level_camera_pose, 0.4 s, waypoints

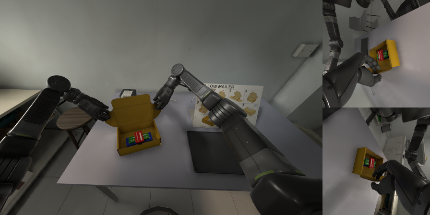R -7 410 498, -48 84 26, -27 14 -95, 15, tips 15 33 124, 23 62 125, 6 63 125, -10 40 66, -21 39 59. L -289 410 407, 23 84 49, -79 -14 60, 15, tips 15 -33 124, 23 -62 125, 6 -64 125, -10 -40 65, -21 -39 59. Base. Head -15 36. Camera 593, 1 65 76, 100 -2 0
R498603375452584526473514405015t500500500i500500500m500500500r500500500l500500500 L428603352523584549421486560015t500500500i500500500m500500500r500500500l500500500 B500500500 E500500

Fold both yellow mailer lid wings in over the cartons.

R498602375452584526473514405019t499495500i500493500m500503500r500500501l500500501 L428603352523584549421486560018t500505500i500507500m500497500r500500501
